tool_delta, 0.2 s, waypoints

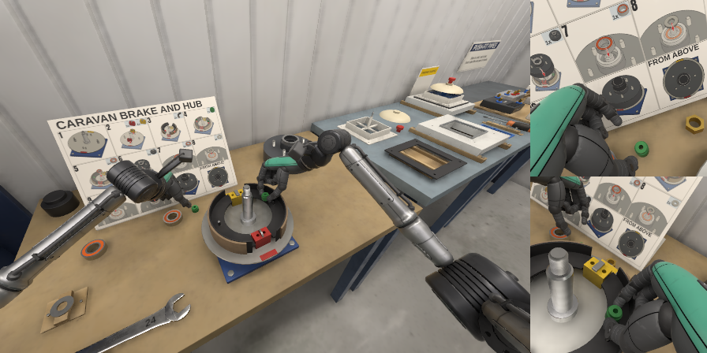R 14 387 388, -27 93 -25, -70 -1 71, 6, tips 18 35 122, 15 66 125, 7 45 63, -10 43 55, -22 42 50. L -222 427 412, 29 94 19, 54 1 -84, 26, tips 15 -18 124, 16 -75 125, 6 -44 74, -10 -40 66, -21 -39 60. Base. Head -8 32. Camera 491, 1 64 77, 100 -2 0

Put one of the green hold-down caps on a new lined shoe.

R499499495500500500508t495490502i500497499m500500500r500499500l501499500 L500500500500500500499t500500500i500500500m501500500r500499500l500500499 B500500500
